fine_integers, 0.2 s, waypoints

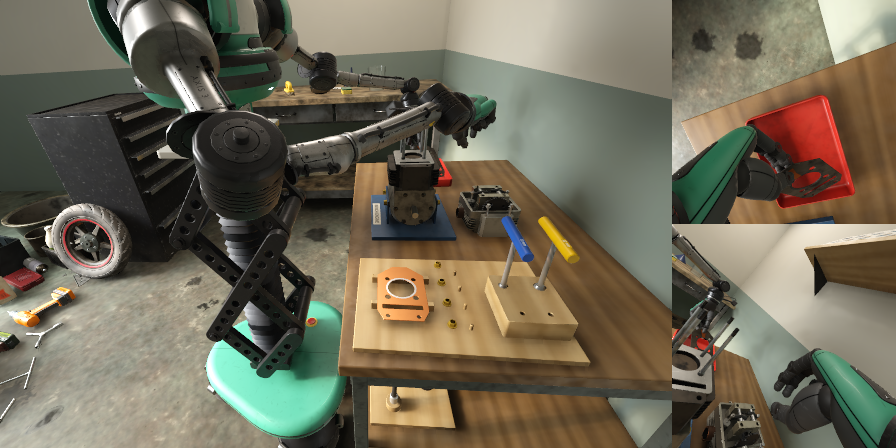R 521 -27 1035, 33 49 -81, 40 70 59, 13, tips 15 33 125, 23 61 126, 6 60 125, -10 40 66, -22 39 59. L 498 454 865, 25 -77 -58, 22 -54 81, 0, tips 15 -42 124, 23 -52 125, 7 -53 124, -10 -42 56, -22 -42 51. Base. Camera 313 -736 1242, -11 85 -51, 99 9 -6
52103,-2681,103472,7442,27087,8639,1285,1532,3271,12451,2345,6065,12555,605,6047,12545,-989,4031,6604,-2159,3909,5934,49844,45411,86485,21598,3933,1554,0,1507,-4236,12387,2334,-5208,12546,700,-5253,12443,-1046,-4222,5612,-2194,-4173,5078,0,0,0

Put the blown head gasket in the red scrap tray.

52123,-2687,103464,7442,27089,8641,1310,1535,3254,12453,2359,6035,12550,653,6081,12539,-1067,4036,6610,-2112,3894,5872,50062,45254,84500,21940,4079,1586,0,2179,-8050,10084,1830,-3200,11510,422,-3485,11413,-1021,-4207,5632,-2154,-4172,5071,6,4,0
